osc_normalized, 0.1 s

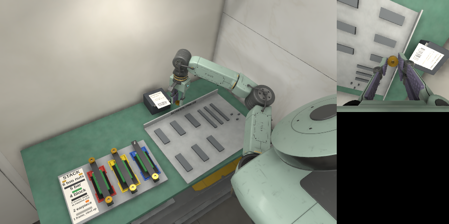R 755 -58 166, 0 0 -100, 93 36 0, 26. Base. Camera 62 479 1021, 56 -39 -73, -53 -84 4

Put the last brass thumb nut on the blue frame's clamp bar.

[-0.017, 0.109, -0.002, 0.000, 0.000, 0.192, 0.60, 0.000, 0.000, 0.000]
